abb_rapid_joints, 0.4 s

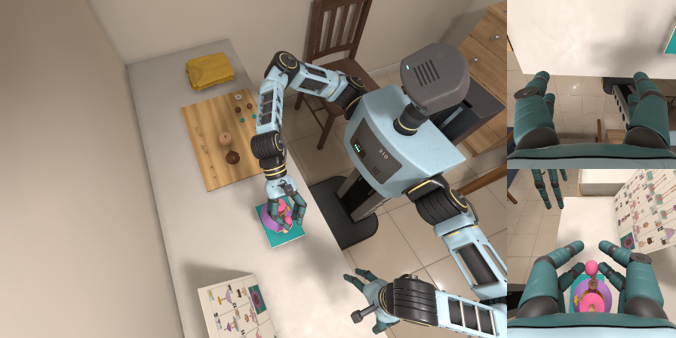R joints 116 24 -100 87 -37 48 -128, 480 107 269, 2 79 -62, 100 -2 0, 19, tips 19 -18 131, 19 18 131, -19 18 131, -19 -18 131. L joints 123 80 -95 113 -73 113 -54, 377 362 211, 0 0 -100, 0 -100 0, 112, tips 19 66 131, 19 -66 131, -19 -66 131, -19 66 131. Torso joints 581. Base. Camera 635 244 945, -16 -43 -89, -92 39 -2
T_ROB_R: MoveAbsJ [116.4,24.1,-99.8,87.2,-37.1,47.8,-127.9], vmax, fine, tool0;
T_ROB_R: g_MoveTo 19.0;
T_ROB_R: Set_thumb [18.6,-17.6,131.3];
T_ROB_R: Set_index [18.6,17.6,130.7];
T_ROB_R: Set_middle [-18.6,17.5,131.1];
T_ROB_R: Set_ring [-18.6,-17.6,130.6];
T_ROB_L: MoveAbsJ [123.0,80.2,-95.1,113.0,-73.4,112.7,-54.1], vmax, fine, tool0;
T_ROB_L: g_MoveTo 111.7;
T_ROB_L: Set_thumb [18.6,66.1,131.0];
T_ROB_L: Set_index [18.6,-66.1,131.0];
T_ROB_L: Set_middle [-18.6,-66.1,131.0];
T_ROB_L: Set_ring [-18.6,66.1,131.0];
Set_torso [580.6];
Set_base [0.0,0.0,0.0];

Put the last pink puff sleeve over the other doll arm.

T_ROB_R: MoveAbsJ [116.0,26.4,-99.8,88.7,-37.3,48.3,-128.7], vmax, fine, tool0;
T_ROB_R: Set_thumb [18.6,-17.8,131.4];
T_ROB_R: Set_index [18.6,17.9,130.8];
T_ROB_R: Set_middle [-18.6,12.7,129.5];
T_ROB_R: Set_ring [-18.6,-13.6,129.6];
Set_base [-0.1,-0.1,0.0];
